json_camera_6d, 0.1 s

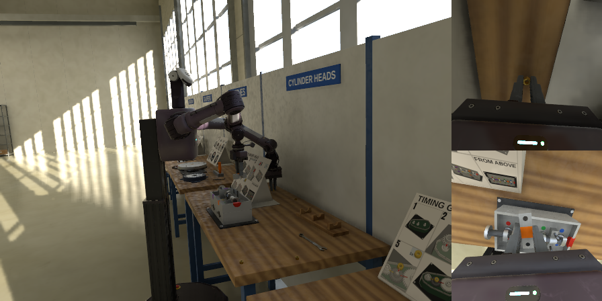R 75 120 1752, 6 99 13, 48 9 -87, 21. L 306 247 2093, 6 99 13, -96 10 -27, 12. Base. Camera 579, -6 -99 -13
{"right": {"position": [0.075, 0.120, 1.752], "rotation": [0.873, -0.120, 0.473, 0.484, 0.086, -0.871], "gripper": 0.021}, "left": {"position": [0.306, 0.247, 2.093], "rotation": [0.284, 0.111, -0.952, -0.957, 0.096, -0.274], "gripper": 0.012}, "base": [0.000, 0.000, 0.000]}

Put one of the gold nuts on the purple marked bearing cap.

{"right": {"position": [0.075, 0.120, 1.753], "rotation": [0.873, -0.121, 0.473, 0.483, 0.085, -0.871], "gripper": 0.010}, "left": {"position": [0.297, 0.221, 2.113], "rotation": [0.365, 0.103, -0.925, -0.929, 0.104, -0.354], "gripper": 0.000}, "base": [0.000, 0.000, 0.000]}
